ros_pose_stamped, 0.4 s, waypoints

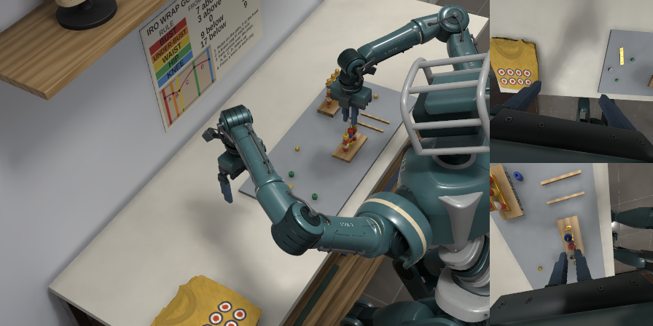R 417 -123 942, 0 0 -100, -99 -15 0, 15. L 390 342 1087, 0 0 -100, 0 -100 0, 110. Base. Camera -439 1055 2289, 52 -46 -72, -73 -68 -10
right_pose: {position: {x: 0.4175, y: -0.1230, z: 0.9421}, orientation: {x: -0.758, y: 0.653, z: -0.002, w: 0.001}}
right_gripper: {position: 0.0155}
left_pose: {position: {x: 0.3902, y: 0.3422, z: 1.0867}, orientation: {x: 1.000, y: 0.001, z: 0.000, w: 0.000}}
left_gripper: {position: 0.1100}
base: {forward: 0.0000, left: 0.0000, turn_left: 0.000}

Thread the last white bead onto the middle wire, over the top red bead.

right_pose: {position: {x: 0.4172, y: -0.1231, z: 0.9161}, orientation: {x: -0.756, y: 0.654, z: -0.003, w: 0.000}}
right_gripper: {position: 0.0000}
left_pose: {position: {x: 0.3900, y: 0.3422, z: 1.0869}, orientation: {x: 1.000, y: 0.001, z: 0.000, w: 0.000}}
base: {forward: 0.0002, left: 0.0004, turn_left: 0.000}
